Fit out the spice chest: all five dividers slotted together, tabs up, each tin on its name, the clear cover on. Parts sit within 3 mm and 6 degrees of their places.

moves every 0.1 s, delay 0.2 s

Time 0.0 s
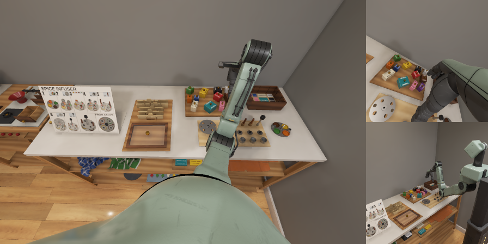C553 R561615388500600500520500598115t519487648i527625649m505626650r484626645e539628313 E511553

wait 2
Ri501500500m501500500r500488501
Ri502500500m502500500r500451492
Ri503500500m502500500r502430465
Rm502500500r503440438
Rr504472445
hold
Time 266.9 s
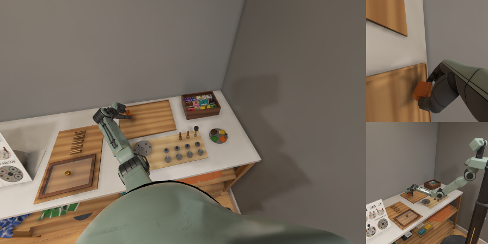C552 R407683408552572547433500574028t519523649i519586650m508554576r487552567e454641294 E481552

R500508500
R500502500
hold
hold
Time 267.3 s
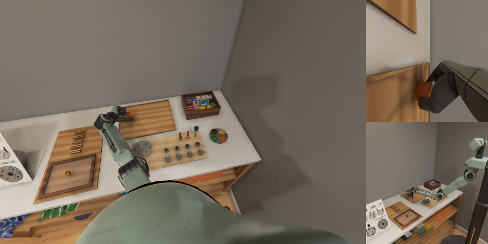C552 R407687407553570548432500574028t518523649i519586650m508554576r487552567e454641293 E481552

Rt501509499i501491499
Rt501500500i500499500
Rt500499500i500501500
hold
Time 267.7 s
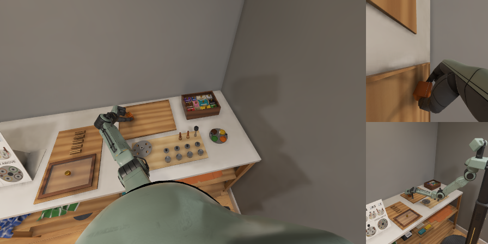C552 R407687407553570548432500574030t518522649i519588650m508554576r487552567e454641293 E481552

Rt500499500i500501500
hold
Rt500495500i500505500m500500501r500500501
Rt501493500i501509500m500499506r500498505
Ri500508500m500498509r500499506
Rt501497500m500498509r500499506
Ri500501500m500500507r500499506
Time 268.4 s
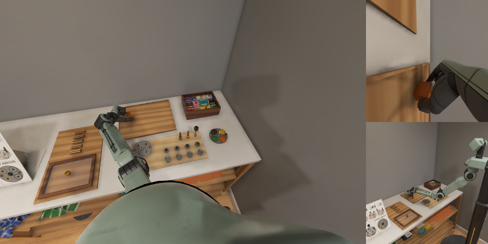C552 R407687407553570548432500574039t519516649i520595650m508553580r487551570e454641293 E481552

Rr500498505
Rm500501503r500498504
Rr500499503
R498497498m500500501
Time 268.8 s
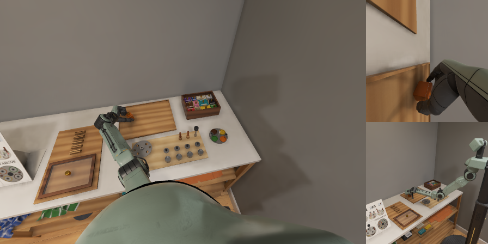C552 R407687407553570548432500574042t519514649i520598650m508553589r487549578e454641293 E481552

R495493495
R492489492
R489485490
R487483489
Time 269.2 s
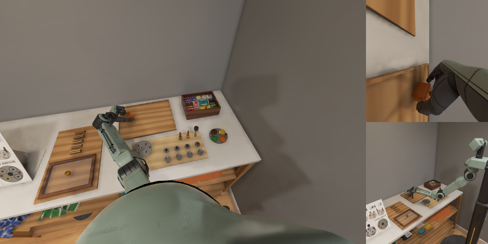C552 R405685405553570548432500574042t519514649i520598650m508553590r487548580e453642292 E481552

R488484489
R492488492
R496494496
hold
